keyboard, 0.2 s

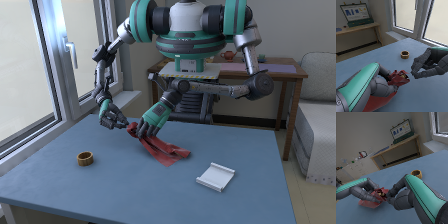R -174 394 840, 81 46 -36, -40 0 -92, 0, tips 14 40 124, 23 48 125, 7 53 125, -10 41 63, -21 39 56. L -108 418 803, -44 87 23, 46 -1 89, 1, tips 14 -37 126, 24 -54 126, 7 -53 126, -10 -41 61, -21 -41 55. Base. Camera 478, -1 39 92, 100 3 0

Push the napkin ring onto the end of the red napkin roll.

R> a4 r4 s3 z4 index -1 4 1 middle 0 1 0 little 0 1 1 L> x1 ring 0 0 -1 little 0 0 -1
